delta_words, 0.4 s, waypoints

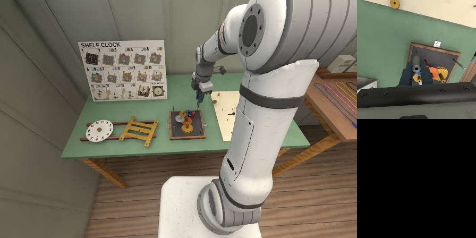R 104 502 507, 0 100 0, 35 0 -94, 16. Camera 625, 0 80 60, 100 0 0

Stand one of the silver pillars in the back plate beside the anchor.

R down 15 tipaway 0 close 16
